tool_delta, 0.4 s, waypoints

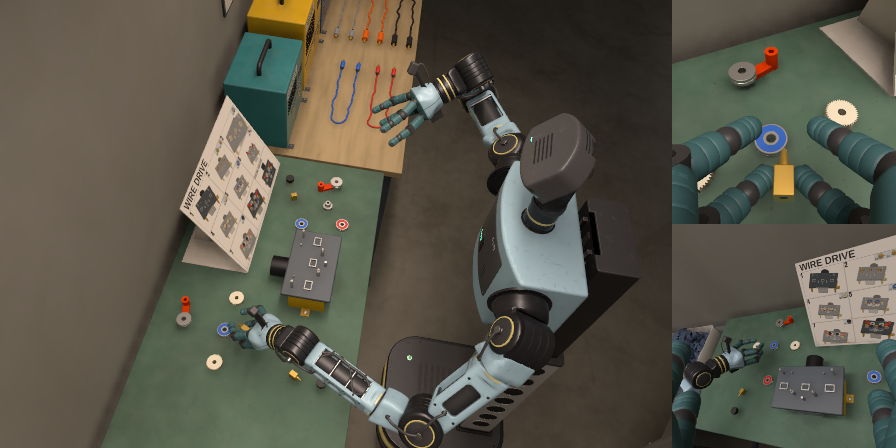R 164 862 890, -82 49 -28, -5 43 90, 112, tips 19 -66 131, 19 66 131, -19 66 131, -19 -66 131. L -157 1253 573, -66 57 48, 59 0 81, 27, tips 19 22 131, 19 -21 131, -19 -12 132, -19 13 132. Base. Camera 1349, 5 82 58, 100 -6 0

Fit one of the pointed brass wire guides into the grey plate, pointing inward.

R500500500 L514559469469500521501t500500499i500500500m500513494r500487494 B500500500
